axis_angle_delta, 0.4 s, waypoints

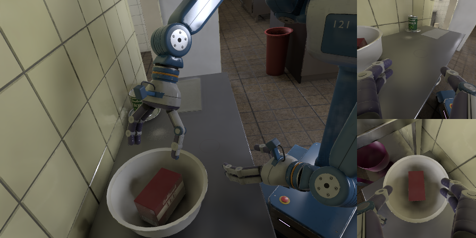R 787 -183 983, 54 14 -83, 26 -96 1, 100, tips 0 -59 145, 12 58 146, -12 58 147. L 594 -73 857, -11 -93 -36, -99 12 0, 100, tips 0 59 145, 12 -58 147, -12 -58 147. Camera 984 195 1335, -49 -66 -57, -73 67 -15

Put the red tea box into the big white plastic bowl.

right position: 0.1 0.0 0.4; rotation: 0.90 0.31 0.32 0.2; gripper: 10.0; thumb: 0.0 0.0 0.0; index: 0.0 0.1 0.0; middle: 0.0 0.1 0.0
left position: 0.0 0.0 0.0; gripper: 10.0; thumb: 0.0 0.1 0.0; index: 0.0 0.0 0.0; middle: 0.0 0.0 0.0
